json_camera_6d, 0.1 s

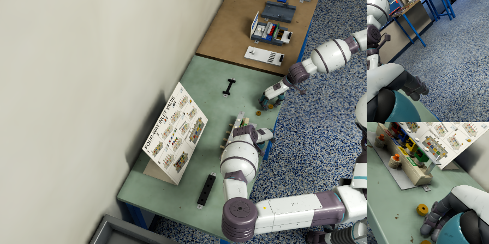R 477 -91 2167, 3 56 83, -99 13 -5, 33, tips 22 31 153, 34 85 154, 9 84 154. L 373 126 1889, 7 57 82, -72 60 -36, 119, tips 22 14 152, 34 -130 154, 9 -130 155. Base. Camera 1772, -7 -57 -82
{"right": {"position": [0.477, -0.091, 2.167], "rotation": [0.132, 0.816, -0.563, -0.991, 0.127, -0.049], "gripper": 0.033, "thumb": [0.022, 0.031, 0.153], "index": [0.034, 0.085, 0.154], "middle": [0.009, 0.084, 0.154]}, "left": {"position": [0.373, 0.126, 1.889], "rotation": [0.692, 0.565, -0.449, -0.718, 0.598, -0.355], "gripper": 0.119, "thumb": [0.022, 0.014, 0.152], "index": [0.034, -0.130, 0.154], "middle": [0.009, -0.130, 0.155]}, "base": [0.000, 0.000, 0.000]}

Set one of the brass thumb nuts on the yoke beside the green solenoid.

{"right": {"position": [0.477, -0.090, 2.169], "rotation": [0.132, 0.816, -0.563, -0.991, 0.127, -0.049], "gripper": 0.024, "thumb": [0.022, 0.036, 0.153], "index": [0.034, 0.081, 0.154], "middle": [0.009, 0.081, 0.154]}, "left": {"position": [0.373, 0.126, 1.889], "rotation": [0.693, 0.564, -0.449, -0.718, 0.599, -0.355], "gripper": 0.119, "thumb": [0.022, 0.013, 0.152], "index": [0.034, -0.129, 0.154], "middle": [0.009, -0.130, 0.154]}, "base": [0.000, 0.000, 0.000]}
